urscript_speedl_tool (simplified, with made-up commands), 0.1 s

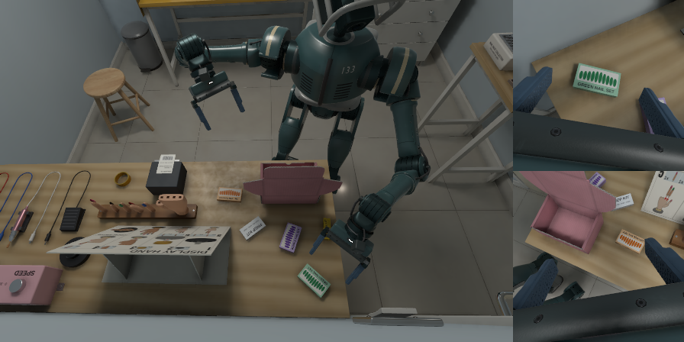R -130 590 529, 36 76 -54, -83 0 -56, 110. L 171 772 127, -46 71 -53, -75 1 66, 110. Base. Camera 892, -5 87 49, 100 5 0

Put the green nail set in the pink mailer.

right: speedl(in_tool([0.000, 0.000, 0.000, 0.00, 0.00, 0.00]), a=5)
right: rq_move(0)
left: speedl(in_tool([-0.057, 0.014, 0.117, -0.02, -0.13, 0.03]), a=5)
left: rq_move(0)
set_base([0.000, 0.000, 0.00])
